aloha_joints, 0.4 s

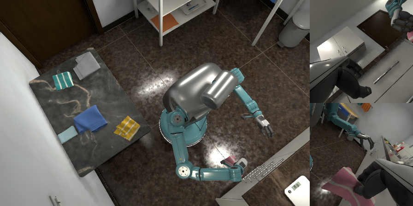R joints 84 29 -59 90 92 -78 -33, 544 -64 870, -1 1 -100, 4 100 1, 4, tips 15 30 124, 21 48 125, 4 49 125. L joints -6 23 1 131 9 -12 14, 521 241 845, 84 -17 -51, -50 10 -86, 40, tips 15 -19 125, 21 -74 126, 4 -75 125. Torso joints 171. Base. Camera 407 -558 2409, -31 19 -93, 59 81 -3
[-0.103, 0.401, 0.021, 2.285, 0.151, -0.205, 0.239, 0.42, 0.015, -0.019, 0.125, 0.021, -0.074, 0.126, 0.004, -0.075, 0.125, 1.466, 0.509, -1.035, 1.576, 1.603, -1.363, -0.576, 0.04, 0.015, 0.030, 0.124, 0.021, 0.048, 0.125, 0.004, 0.049, 0.125, 0.171, 0.000, 0.000, 0.000]

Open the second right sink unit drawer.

[-0.119, 0.396, 0.046, 2.342, 0.156, -0.197, 0.230, 0.42, 0.015, -0.019, 0.125, 0.021, -0.074, 0.126, 0.004, -0.075, 0.125, 1.453, 0.511, -0.947, 1.671, 1.547, -1.421, -0.514, 0.00, 0.016, 0.040, 0.122, 0.020, 0.042, 0.122, 0.005, 0.046, 0.124, 0.128, 0.000, 0.000, 0.000]
